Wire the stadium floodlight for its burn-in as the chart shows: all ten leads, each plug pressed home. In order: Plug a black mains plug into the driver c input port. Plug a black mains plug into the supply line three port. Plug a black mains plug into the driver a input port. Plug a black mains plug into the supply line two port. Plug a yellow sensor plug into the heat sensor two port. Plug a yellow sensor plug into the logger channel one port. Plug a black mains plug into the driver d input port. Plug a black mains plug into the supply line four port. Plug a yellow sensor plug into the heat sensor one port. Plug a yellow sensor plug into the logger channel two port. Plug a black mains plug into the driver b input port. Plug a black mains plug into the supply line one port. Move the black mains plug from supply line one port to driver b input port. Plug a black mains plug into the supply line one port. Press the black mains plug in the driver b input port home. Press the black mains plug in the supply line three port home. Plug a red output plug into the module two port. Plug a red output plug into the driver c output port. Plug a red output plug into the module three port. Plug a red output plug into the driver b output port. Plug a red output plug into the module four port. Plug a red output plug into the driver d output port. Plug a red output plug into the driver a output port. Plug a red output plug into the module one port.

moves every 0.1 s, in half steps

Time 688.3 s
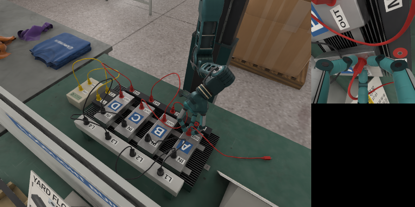C547 R538664366488593465599515506023t500479652i515509651m482510653e559640448

R504480506
R509450516i504502503
R517418521494500500500i501501501
R525400521490502498500
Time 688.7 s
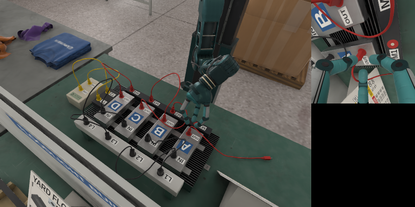C547 R540653369488592462599515505025t500479652i519511653m482510653e559639447

R546402504480500487500i499499499
R567418481473498473500
R586452459475494463500
R598490444486492455500
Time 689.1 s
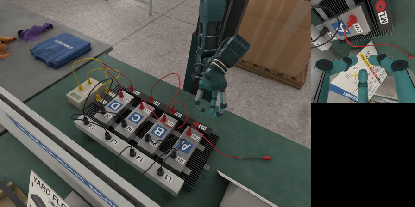C547 R555638364506585448600496506024t500479652i518510652m482510653e562638440

R603524438496494452500
R601542438506496450500
R598554444516500447500
R594562448524506443500
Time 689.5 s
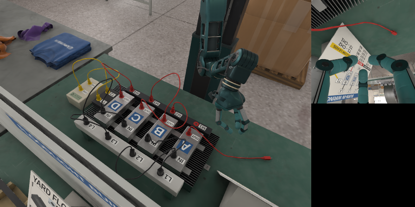C547 R577647353537581454592461505024t500479652i518510652m482510653e563635432

R588564453530512441500
R582562461538518441500
R575556471544522446500
R569550477548524450500
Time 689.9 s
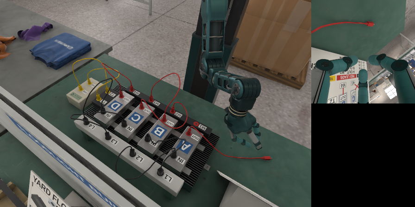C547 R595659346563572469569431479024t500479652i518510652m482510653e563631422

R565542487550524454500
R560536492554524458500
R556530500557522464500
R552524506557522466500
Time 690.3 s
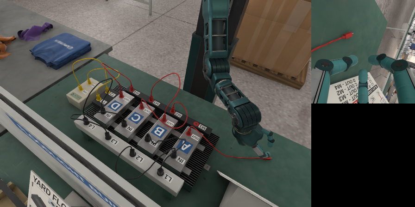C547 R608666345577561484543431442024t500479652i518510652m482510653e564624411

R546518512555522472500
R539512516553520478500
R531506517547516482500
R521504515539514488500
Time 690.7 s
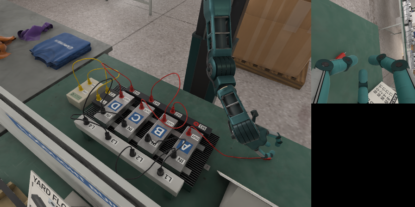C547 R616668349585553493524451416024t500479652i518510652m482510653e565617403

R512502508524510493500
hold
R500500502
hold
hold
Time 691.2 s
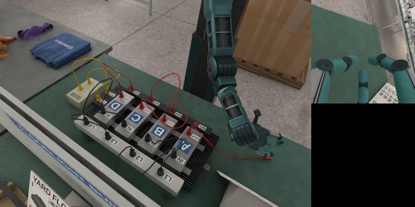C547 R617668349585552494520457412024t500479652i518510652m482510653e565615401

R500506500e500506500
R500520500e500520500
R500538500e500534498
R500550500e500540496
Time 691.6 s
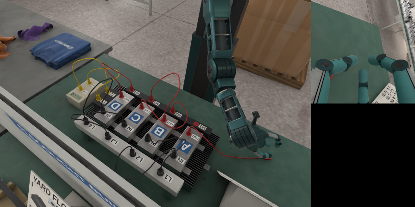C547 R617672349585552494520457412024t500479652i518510652m482510653e565618401

R500552500e500538496
R500544500e500538498
R500536500e500540500
R500536500e500540500
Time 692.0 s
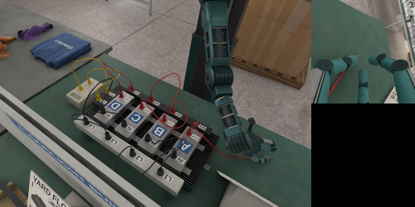C547 R617682349585552494520457412024t500479652i518510652m482510653e565626400

R500532500e500542502
Re500534504
R500504500
hold
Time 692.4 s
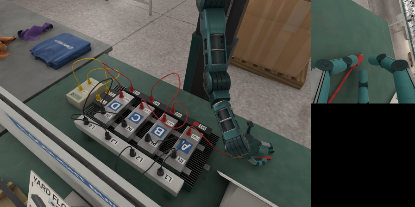C547 R617686349585552494520457412024t500479652i518510652m482510653e565633401

hold
hold
R504508498
R508514498500498498500
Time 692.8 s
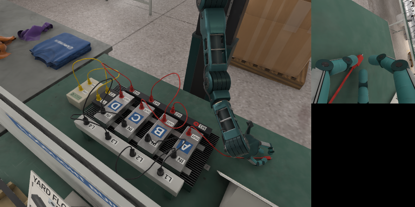C547 R618686349585552494520457412024t500479652i518510652m482510653e565632401

R512516498
R512516498
R510516498
R508512498
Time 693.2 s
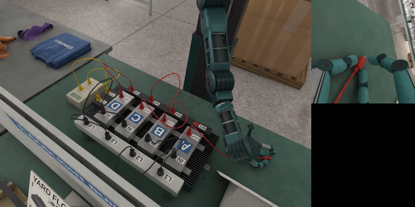C547 R620690349586551495521457412024t500479652i518510652m482510653e566629397

R506510500
R506512500
hold
Rt500503501i496498500m504498500
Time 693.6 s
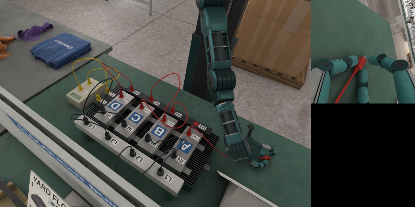C547 R621690349586551495520457412023t500480652i518510652m483510652e567627396

hold
Rt500503501i496498500
Ri496497500
Rt500498500i496498500m499501500
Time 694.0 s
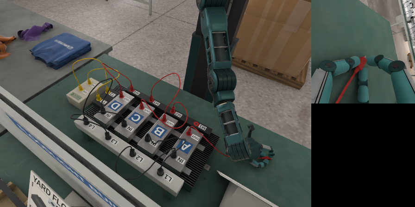C547 R621690349586551495520457412015t500484652i514508652m486508652e567627396

Ri496497500
Ri495497500
R502508502502498500500t500498501
Ri495497500
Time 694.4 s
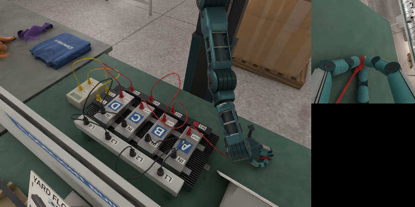C547 R621690349586551495521457412011t500484651i509505653m487508652e567626395

Ri495497500
Rt500501500i496498498m502499499
Rt500504498i494496495m506496497
Rt500507497i492495493m510494495
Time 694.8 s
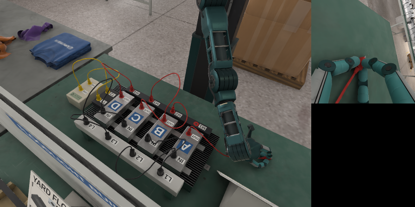C547 R621690349586551496521457412007t500484651i504503652m487508651e567624394

Ri493496495
R500504504t500507497
R498498504
R492488504
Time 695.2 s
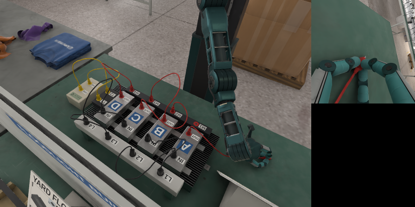C547 R621690349586551496521457412005t500485651i503502650m488507651e567626395

R482478503
R482476503t500504498i499499499m505496497
R490486504m505496497
R498496502m505496497
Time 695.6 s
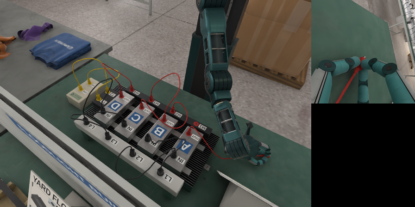C547 R618687349586551496521457412006t500485651i504502650m488507651e565631399

R500500500500500500500m505496497
hold
Rt500505498i499499500m505495497
R500496500m505495497
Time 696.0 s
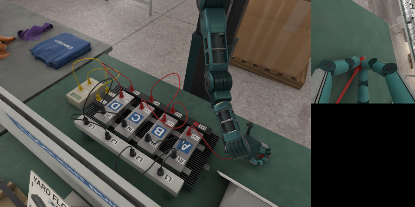C547 R618687349586551496521457412006t500485651i504502651m488507651e565631399

R500486500i499499500m505495497e500488502
R500470500m505495497e500472502
R500454500m505495497e500462504
R500448502m505495497e500462506
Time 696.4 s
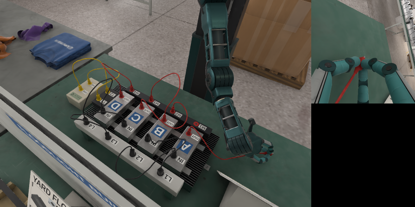C547 R618679349586551496521457412006t500485651i504502651m488507651e565626399

R500452502m505495497e500460504
R500456502m505495497e500458502
R500458500m505494497e500456500
R500456500m505494497e500458500
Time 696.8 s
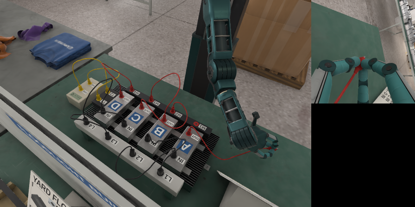C547 R618670349586551496521457412006t500485651i504502651m488507651e565618400

R500458500m505494497e500458500
R500460500m505494496e500458500
R500466500m506494496e500456498
R500478500t500506497m506494496e500458496
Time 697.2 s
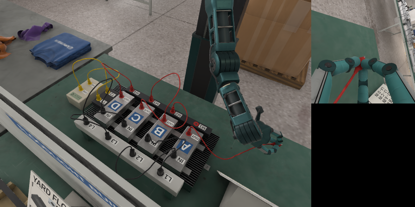C547 R618662349586551496521457412006t500485651i504502651m488507651e565609400

Rm505494496
Rm505494496
Rm505494497
Rm505494497
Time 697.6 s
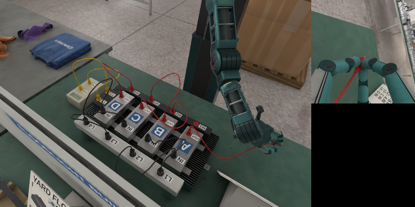C547 R618662349586551496521457412006t500485651i504502651m488507651e565606399

Rm505494497
R494500498494498504500t500508496i496497497m509491494
R488504496482494507500t500510495i494496496m511490493
R480506495469488513500m511490493
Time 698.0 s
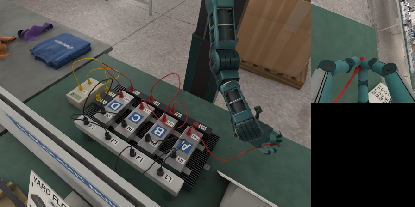C547 R616663349584554494525451417005t500485651i503502650m488507651e565608401

R474508497459484516500i495497497m511490493
R468506499453482520500m511490493
R464502503449482524500t500510495i495496497m511489492
R460496508449482528500t500512494i493495496m513488491
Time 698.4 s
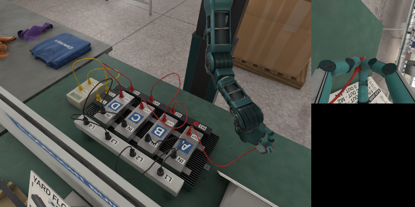C547 R609664348577562485544432442005t500485651i503502650m488507651e564617411

R455492514451480532500t500514493i491494494m515487489
R451484520453480534500i491494494m516487489
R449478526455480536500i491494494m516487488
R443472534456482540500i492494494m516487488
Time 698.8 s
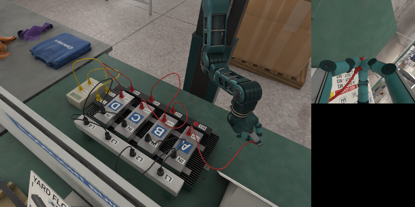C547 R600661352565571473565430470004t500486651i503502650m488507651e564625425

R436466540458484542500t499514492i492494494m516486488
R430458547462488545500m515486489
R422450555464490547500i492495495m515486489
R415446563470494547500i492495495m515486488
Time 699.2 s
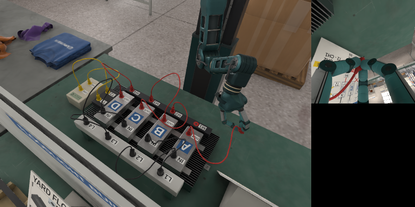C547 R582652362541579455588453497004t500486651i503501650m488507651e562631441

R411448567474498545500t499514492m515486488
R409454570482502545500t499514492i492495495m515486488
R407464570488504548500t499514492i493495495m515486488
R409488562500504550500t499514492i493495495m515486488
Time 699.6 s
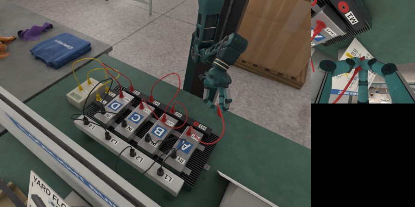C547 R562643376513583445599484500004t500486651i503502650m488507651e559634456

R416524547514502555500t499514492i493495495m515486488
R435554527522498551500t499514492m515486488
R462574508524496539500t499514492i493495496m515486488
R482574497521494525500t499515492i493495496m515486488
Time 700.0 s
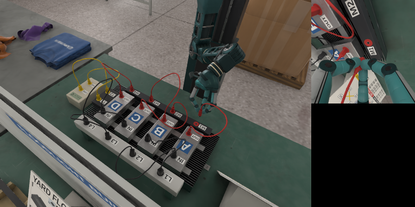C547 R549655382487590458599515502004t500486650i503502650m488507651e557634463

R494562496514496513500t499510495i497498498m511489492
R498540500506498504500t499512494i496497497m512488491
R500518502t499510495i497498498m511489492
Rm511488492
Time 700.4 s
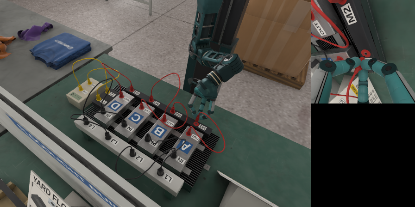C547 R549662382484591461598519504004t500486651i503502651m488507651e557634464

Rm511488492
Rm511488492
Rm511488492
Ri497498498m511488492
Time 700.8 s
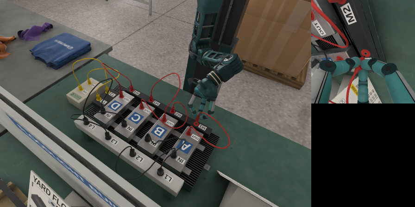C547 R549662381484591461598519504004t500486651i503502651m488507651e557634464

R500500498m511488492
Rm511488492
Rm511488492
R500498500m511488492
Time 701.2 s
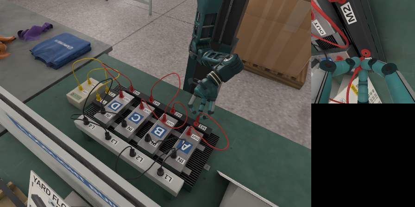C547 R549662381484591461598519504004t500486651i503502651m488507651e557634464

Rm511488492
Rm511488492
Rm511488492
Rm511488492
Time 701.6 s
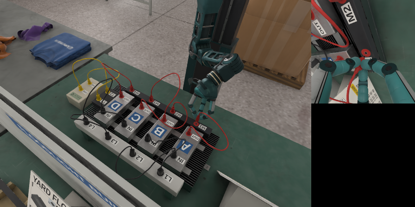C547 R549661381484591461598519504004t500486651i503502651m488507651e557634464

Rm511488492
R500502500m511488492
R500508500496500502500m511488492
R500516502490500506500m511488492
R500518502490500504500m511488492
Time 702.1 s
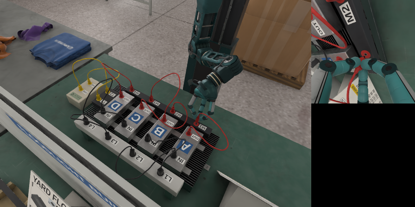C547 R549664381482589458598521503004t500486651i503502651m488507651e557634466

R500514502m511488492
R500510500m511488492
R500510500m511488492
R500508498m511488492
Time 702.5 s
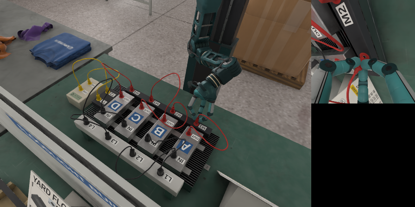C547 R549665381482588456598521503004t500486651i503502650m488507651e556634468

Rt499511494i496497498m512488491
Rt499513493i495497497m513486490
Rt499514492i493496496m515485488
Rt499517490i489493493m518483485
R498504500502500498500t499525484i479487483m528479475
